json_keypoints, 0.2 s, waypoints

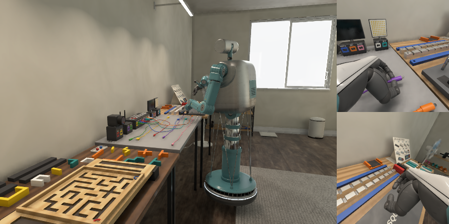R 541 -235 188, 33 27 -90, 64 -77 0, 9, tips 18 30 106, 18 64 108, 6 43 74. L 483 41 20, 21 -59 -78, -94 -34 0, 0, tips 18 -35 106, 19 -56 108, 7 -43 66. Base. Camera -670 1859 436, 59 -79 -18, -80 -59 0
{"right": {"points": [501.9, -267.5, 296.7, 531.9, -223.8, 188.1, 550.6, -246.0, 188.2], "thumb": [17.6, 29.9, 106.1], "index": [17.5, 64.3, 108.1], "middle": [6.3, 43.5, 74.3]}, "left": {"points": [457.5, 112.4, 113.3, 473.9, 37.8, 20.1, 492.7, 44.7, 20.1], "thumb": [17.7, -35.2, 106.2], "index": [18.8, -56.0, 108.2], "middle": [6.5, -43.4, 65.7]}, "base": [0.0, 0.0, 0.000]}

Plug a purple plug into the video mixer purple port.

{"right": {"points": [502.5, -267.6, 296.4, 532.2, -223.6, 187.7, 551.3, -246.3, 187.8], "thumb": [17.7, 29.6, 106.2], "index": [17.4, 65.0, 108.2], "middle": [6.2, 43.4, 73.7]}, "left": {"points": [457.6, 112.0, 123.6, 473.9, 37.3, 30.5, 492.7, 44.2, 30.4], "thumb": [18.7, -44.3, 101.2], "index": [20.7, -45.0, 101.1], "middle": [6.5, -44.4, 62.7]}, "base": [-0.1, 0.1, 0.000]}
